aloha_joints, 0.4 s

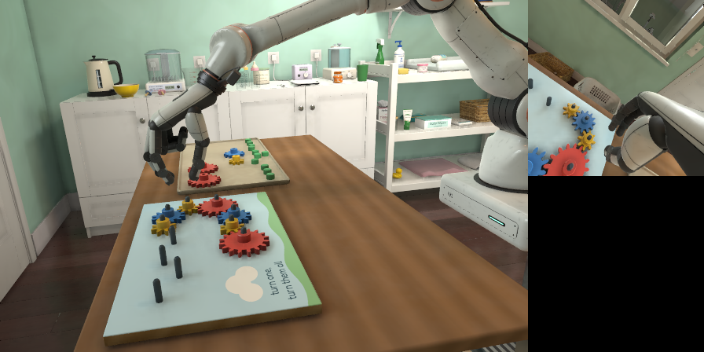R joints 7 37 72 -2 39 -21, 839 -59 91, 1 1 -100, 100 -2 1, 30, tips 21 41 177, 34 92 178, 8 93 178, -14 57 94, -30 55 84. Torso joints 358. Base. Camera 798 786 348, -16 -94 -31, -98 18 -5
[0.127, 0.648, 1.253, -0.034, 0.682, -0.373, 0.22, 0.021, 0.041, 0.177, 0.034, 0.092, 0.178, 0.008, 0.093, 0.178, -0.014, 0.057, 0.094, -0.030, 0.055, 0.084, 0.358, 0.000, 0.000, 0.000]

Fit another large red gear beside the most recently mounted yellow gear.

[0.252, 0.618, 1.295, -0.025, 0.690, -0.413, 0.23, 0.021, 0.040, 0.176, 0.034, 0.092, 0.178, 0.008, 0.093, 0.178, -0.014, 0.057, 0.094, -0.030, 0.055, 0.084, 0.358, 0.000, 0.000, 0.000]
